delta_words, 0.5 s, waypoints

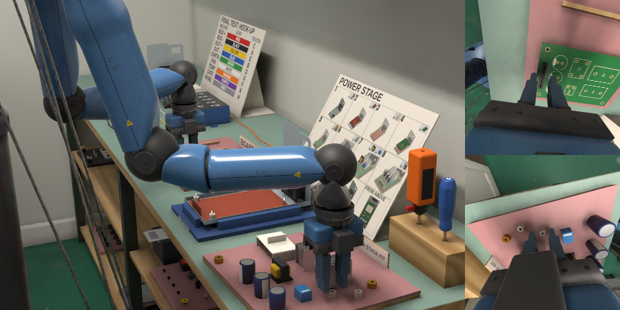R 161 658 1175, 0 100 0, -93 0 -36, 26. L -138 645 1829, 0 100 0, 92 0 39, 24. Base. Camera 704, -1 33 94, 100 3 0

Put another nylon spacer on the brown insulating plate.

R down 15 L right 0 B500500500
